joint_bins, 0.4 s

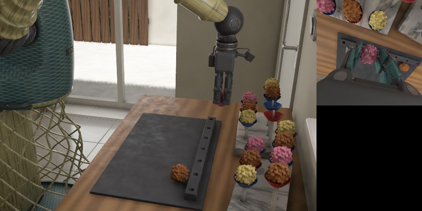R joints 135 24 24 92 -41 -57 29, 812 -248 173, -1 1 -100, -3 -100 -1, 47. Torso joints 602. Base. Camera 842 -1386 627, -18 90 -40, 98 20 0

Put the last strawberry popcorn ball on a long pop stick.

106 112 142 69 141 98 109 105 128 128 128 128
